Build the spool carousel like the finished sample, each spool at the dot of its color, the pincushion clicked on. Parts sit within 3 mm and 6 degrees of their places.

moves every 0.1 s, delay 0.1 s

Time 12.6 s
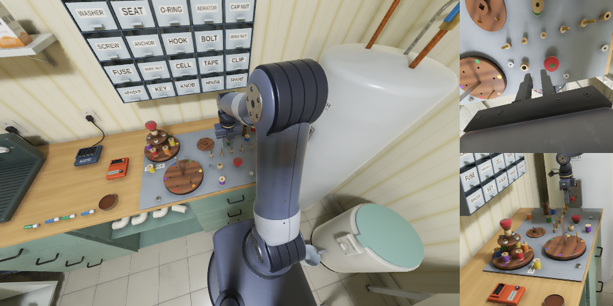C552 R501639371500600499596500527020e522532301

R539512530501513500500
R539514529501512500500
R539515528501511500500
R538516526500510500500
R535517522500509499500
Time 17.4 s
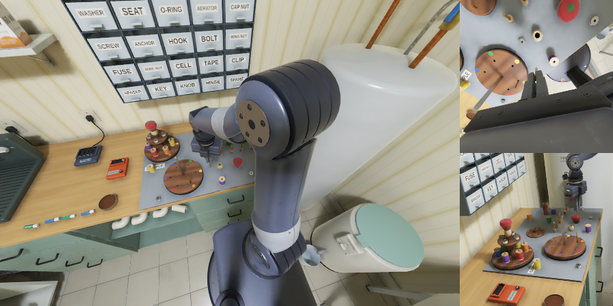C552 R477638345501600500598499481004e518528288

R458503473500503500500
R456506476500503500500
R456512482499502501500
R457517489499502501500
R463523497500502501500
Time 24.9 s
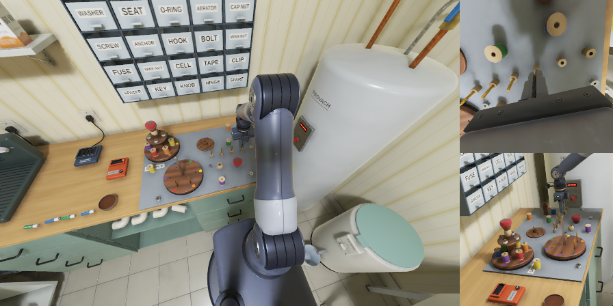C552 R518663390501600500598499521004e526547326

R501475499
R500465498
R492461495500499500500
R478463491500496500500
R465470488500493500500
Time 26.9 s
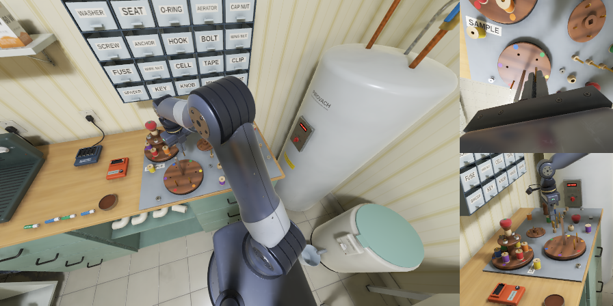C552 R445639361502600500565499576004e498541304

R472523468500490501500
R477523470500492501500
R484522476500494501500
R491519483500496500500
R497512491500498500500
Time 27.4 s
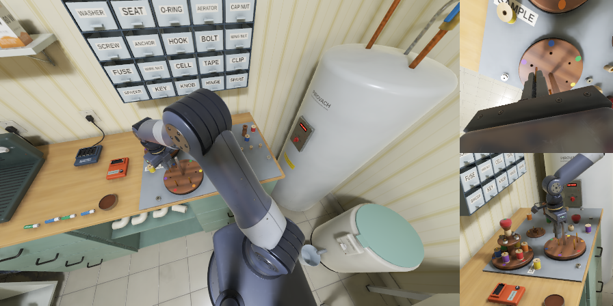C552 R430651345501600500551500586004e488545301

hold
hold
hold
hold
R502502499
R502506500
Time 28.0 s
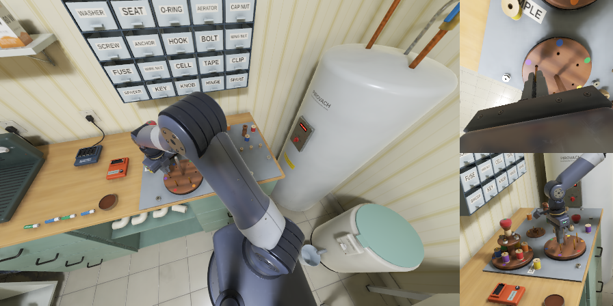C552 R429654343501600500550500587004e486546301

R502509500
R502509499
R502509499
R501508499
R501506500
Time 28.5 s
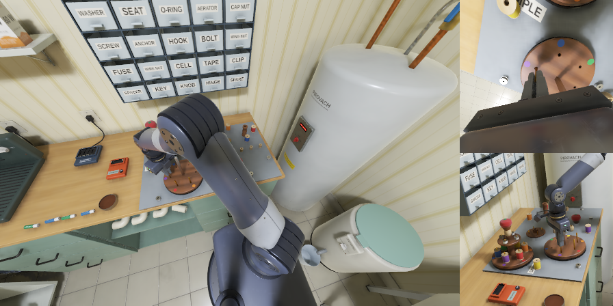C552 R429658343501600500550500587004e485547302

R501504499
hold
hold
R501501499500500501516
hold
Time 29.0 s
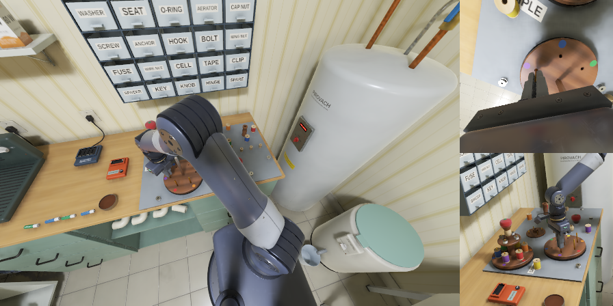C552 R429660343501600500550500587004e484548302

hold
hold
R502498499
R502490499
R502481500
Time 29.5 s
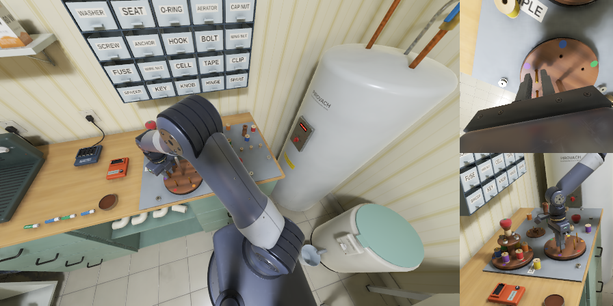C552 R429660343500600500550500587020e484548302

R503471504500501500500
R507466510500503500500
R516471521500505500500
R525480531500507500500
R533489535500509500500
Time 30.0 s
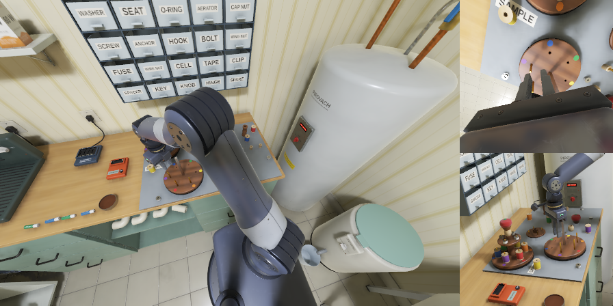C552 R431648347500600500553500585020e491543301

R537495533500509500500
R540499529500509499500
R543502527500510499500
R544503524501510500500
R546504523501510500500
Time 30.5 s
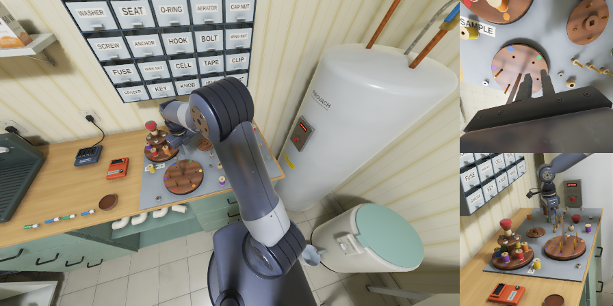C552 R451644366501600499567500574020e500542308

R547504521500510500500
R547505519500510500500
R547506518501510499500
R547507517501510499500
R547507515500509500500
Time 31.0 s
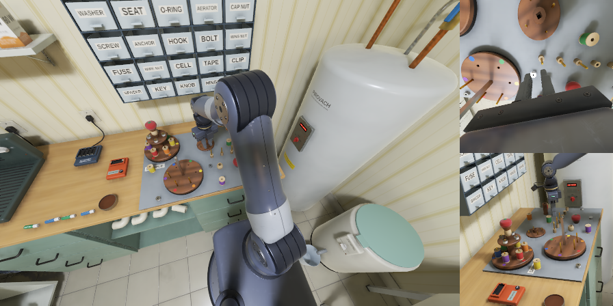C552 R476646377501600500580500560020e510541312

R548508514500508500500
R544510513500507500500
R539511512500506500500
R529511509501504499500
R518510505501502499500
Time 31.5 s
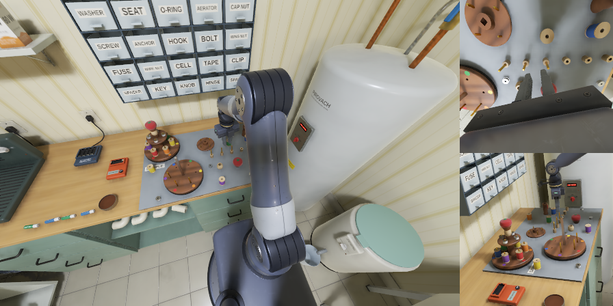C552 R498651385500600499588500548020e519542318

R508506502
R503502500
R501500499500500500500
hold
R501502499
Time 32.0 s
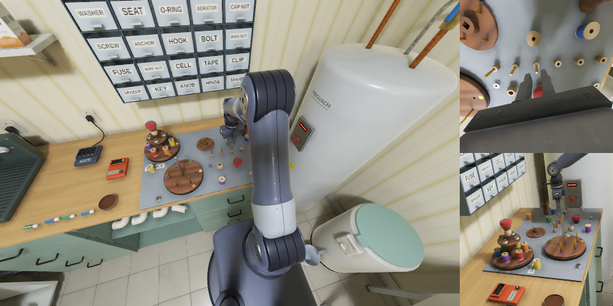C552 R504654387501600500589499546020e521543320

R501511499
R501521499
R502521499
R502515499
R501508499
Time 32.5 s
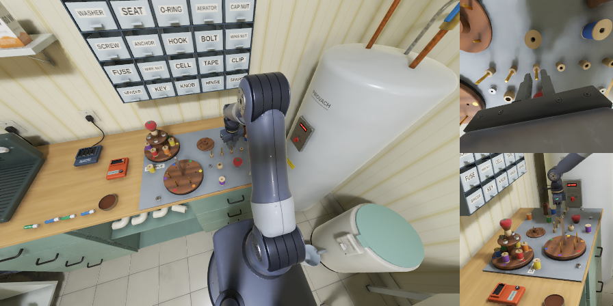C552 R504661387501600499589499546020e520546323

hold
hold
hold
R501500499500500500480
hold
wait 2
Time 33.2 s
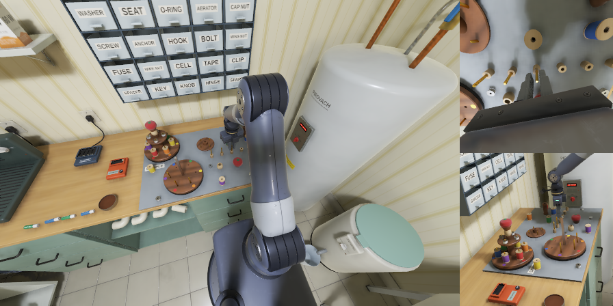C552 R504663387501600500589499546011e520547324

hold
hold
R502495499
R502486499
R500476498
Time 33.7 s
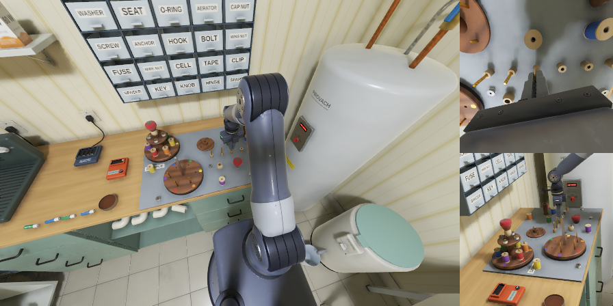C552 R504663387501600500589499546005e520546324

R498468495
R489470487500501501500
R476480477500502501500
R465491472499503500500
R460497472499504500500
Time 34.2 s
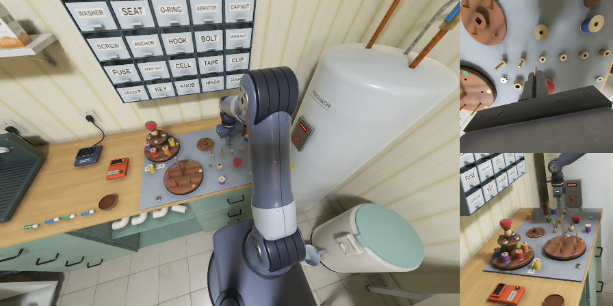C552 R500650383500600500589500545005e519540314

R458499476500504500500
R456501480500504501500
R454503483500504501500
R454504486500504501500
R453504488500504500500
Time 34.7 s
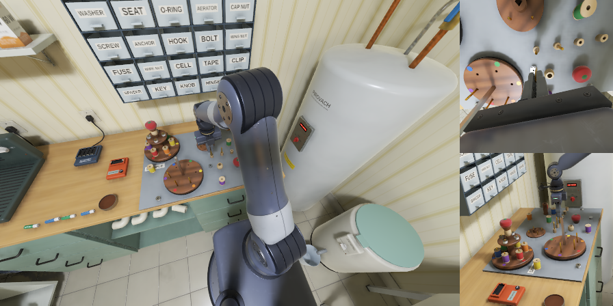C552 R475649370501600500593499538005e509539309

R452505490500504500500
R452505490500504501500
R453505489500504501500
R456504487500504501500
R460504485500503501500
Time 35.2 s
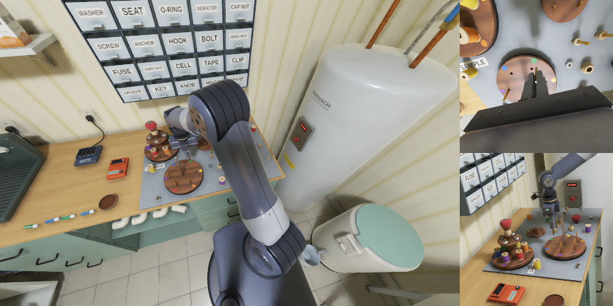C552 R448651365501600500595499530005e496545309

R468504485500502501500
R479505487500502500500
R490504491
R497502496
hold
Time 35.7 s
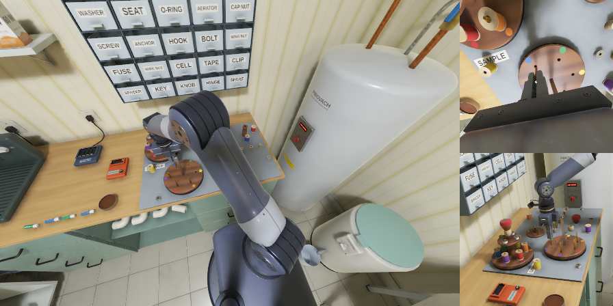C552 R433654358502600500597499526005e487549308

hold
hold
R502502500500500501500
R502505500
R502508499
R501509499
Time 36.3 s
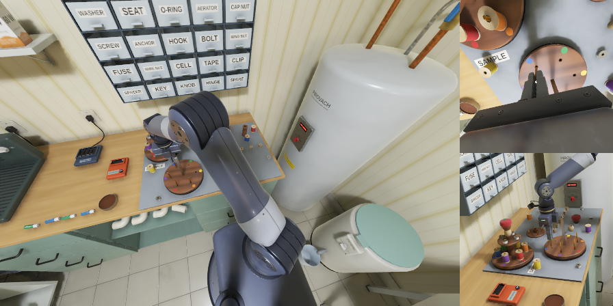C552 R433655358501600500597500526005e487550309

R501509499
R501508499
R501506499
R501504499
hold
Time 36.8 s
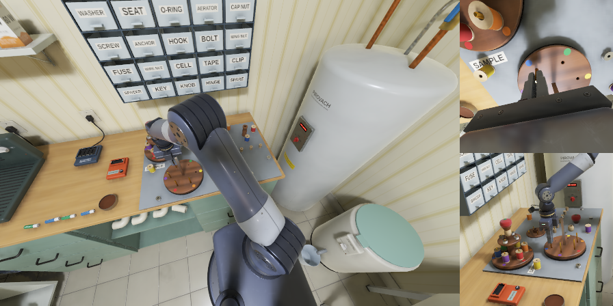C552 R433660358501600500597500526005e486552310

hold
hold
R502500499500500501515
hold
hold
